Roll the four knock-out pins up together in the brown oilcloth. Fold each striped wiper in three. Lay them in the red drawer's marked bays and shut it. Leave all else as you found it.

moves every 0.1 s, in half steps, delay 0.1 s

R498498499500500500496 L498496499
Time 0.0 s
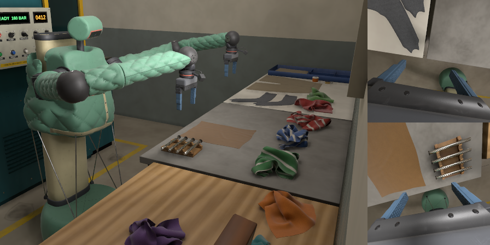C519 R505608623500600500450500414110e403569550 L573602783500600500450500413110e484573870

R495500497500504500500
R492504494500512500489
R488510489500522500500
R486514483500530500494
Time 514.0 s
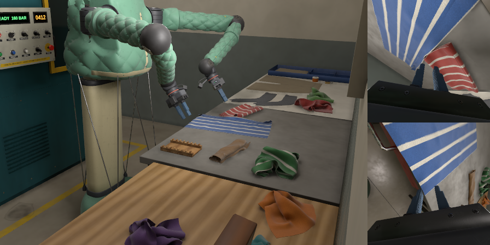C519 R507637676552580469567440457031e470533585 L559625714553579470513528595022e580529832

R499506496499492496500e474524483 L472502498507532475500e501512491
R497508497499492496500e472524484 L470502499507532477500e497534503
R497506497498492494500e472524484 L471502501507532477500e493540511
R497506497496492495500e473524485 L473502500507530477500e491548519
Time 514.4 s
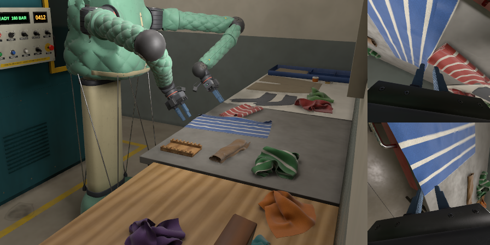C519 R507639675555578470568437462031e465538582 L554626714558571461538519590022e580534833

R499504496496492495500e472522484 L470502499507532475500e493536512
R499506496496492495500e471522486 L468502499507532475500e494536514
R499504496498492494500e473520485 L470504499506532477500e489532518
R497506497499492496500e471520486 L470504499507532477500e492526515
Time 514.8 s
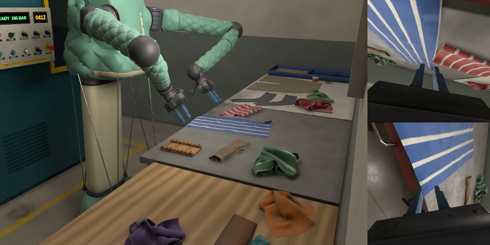C519 R507641675560575472568434468031e460543579 L548627714560564451560505580022e578541837

R499504496499492496500e471520486 L471504501507530475500e491524511
R499504496497494497500e471522488 L471504501508526472500e492534507
R499504496499496496500e472524490 L471508503510520470500e491544499
R499504496e474524491 L471508501512516465500e491556492
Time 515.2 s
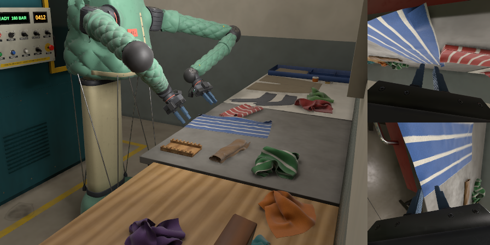C519 R507642674562574474568432472031e454548577 L543629714560556442574489566022e576548839

R499506496499500498500e474524491 L471508501512512465500e494554479
R497506497499500498500e475526493 L473508502512512465500e490552482
R499502498e475524493 L473508502512512463500e488554487
R498504499e475524493 L471510503514512462500e490552482
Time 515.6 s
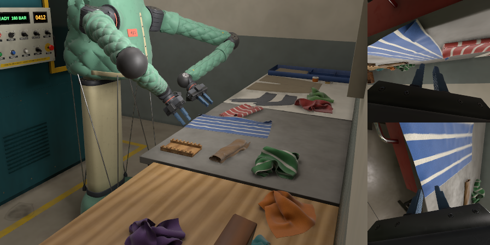C519 R507643673564573474567431472031e449554575 L538631714567545441574464557022e574560836

R499502498499500498500e484514496 L471510503514510462500e488554487
L473510502514510462500e483554493
R499500498 L471510503512512463500e476556505
R500502500499500498500 L471508503512512463500e478548505
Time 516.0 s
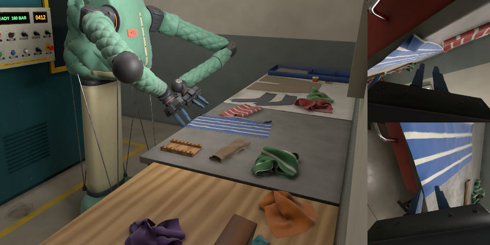C519 R507644673564572474567431473031e447556575 L533633715572534440567443548022e571568834

R500502500 L470510505512512465500e474548512
R500502500 L471510503514512462500e478542505
L471510503514512462500e484536501
R499500498499500498500 L471508501512512463500e479536506
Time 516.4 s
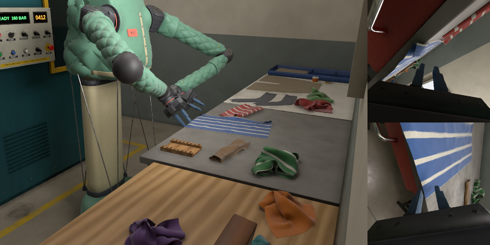C519 R508645673564572473566430473031e447556575 L527636715574519435551421535022e565580836

R499502498 L469510501512512465500e482530503
L470508503513512467500e484524503
R500500500 L475506501510510472500e484522509
L482504501506506479500e485520513
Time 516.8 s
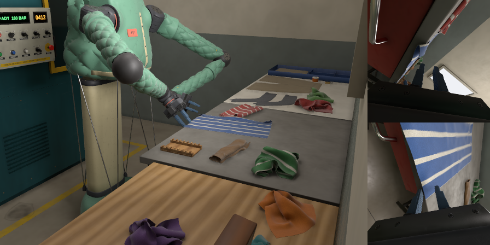C519 R508646673565571473566430473031e447557575 L522638716572508431534410525022e562585837

R500498500499500498500 Le492508507
hold
hold
L498500499
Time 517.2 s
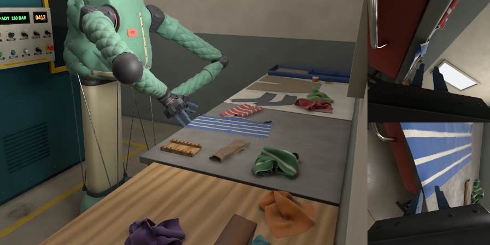C519 R508646673565571473565429473031e447557575 L520638716570503429527406522022e560588839

hold
hold
L498498501
L498500501
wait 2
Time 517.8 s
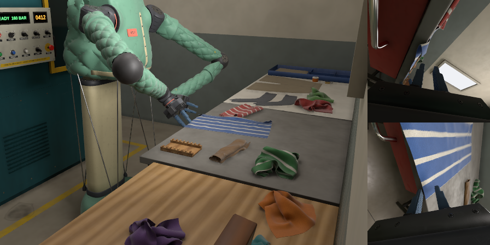C519 R508646673565571473565429473031e447557576 L520639716571503429527406522022e560588838

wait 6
R498500499500500500503 L501500498
R496502501500500500509 L505502494
R494504502 L510504493
R492504502500500500508 L512504490
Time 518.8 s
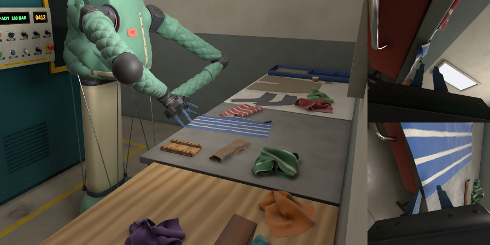C519 R508646673565571473566430473040e447557576 L521639715571503429527406522022e560588838

R492506502 L510506491
R492506502500500500506 L508510491
R494508502 L507514496
R496508499 L503516497
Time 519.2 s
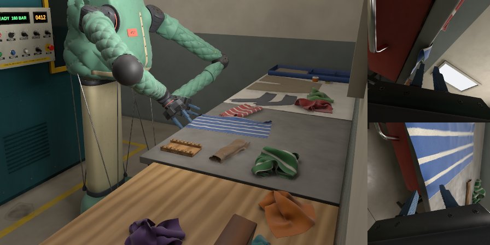C519 R507648673565571473566430473054e447559576 L523642713570503429527406522022e560588837

R496506501 L500512500
R496502501 L500508500
hold
R498498499499500498503
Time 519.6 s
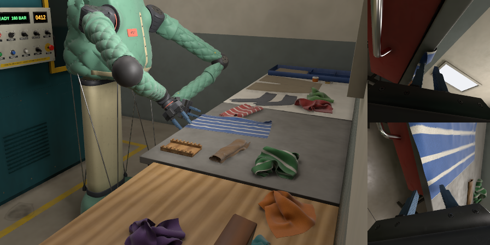C519 R506649673565571473566430473054e447560576 L524644713571503429527406522022e560589837

hold
hold
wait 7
L499500502
L499502504
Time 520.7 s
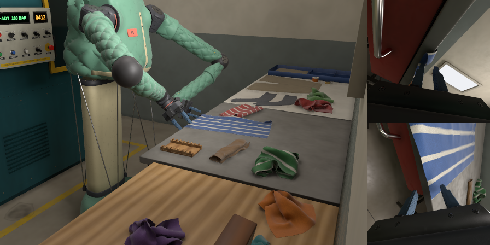C519 R506649673565571473565429473057e447560576 L524644713570503429527406522022e560589837

L502504508
L503504510
L504504511
L504502511e506490505
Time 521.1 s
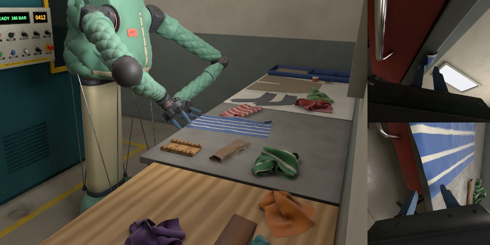C519 R506649673565571473565429473057e447560576 L525646715570503429527406522022e559589839

R498498501 L504502511
L505500511
L503500510
L502498506
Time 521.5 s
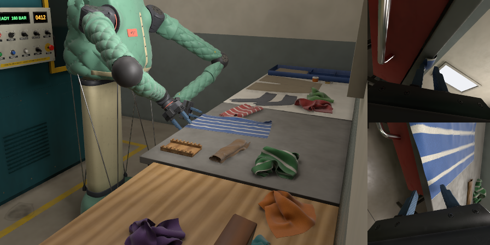C519 R506649673565571473565429473057e447560576 L526646717570503429527406522022e560587841

L499498502
L498498501
hold
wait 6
L498496501506496494494
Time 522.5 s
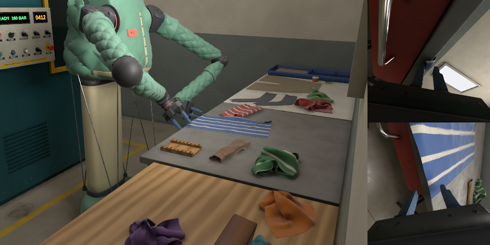C519 R506649673565571473565429473057e447560576 L526647718570503429527406522022e560587841

L500496500511492488489
L500498500512490490500
L500500500508492493497
L498500499505496494500
